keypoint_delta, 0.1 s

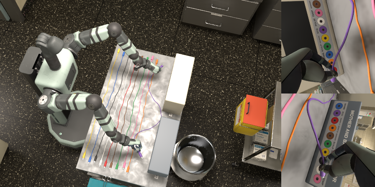R 34 1948 404, 33 71 -62, 88 0 47, 0, tips 13 31 105, 14 47 106, 5 37 59, -9 34 52. L 176 1947 999, 51 71 49, -68 -1 73, 0, tips 13 -31 105, 13 -48 106, 5 -37 58, -8 -35 52. Base. Camera 2026, 2 92 38, 100 -2 0

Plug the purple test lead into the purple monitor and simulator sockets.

R487494539532499517527499524t500505499i501495499m500500501r500500500 L478492488527502470519502464t501495498i500505498m500500501r500500500 B500500500
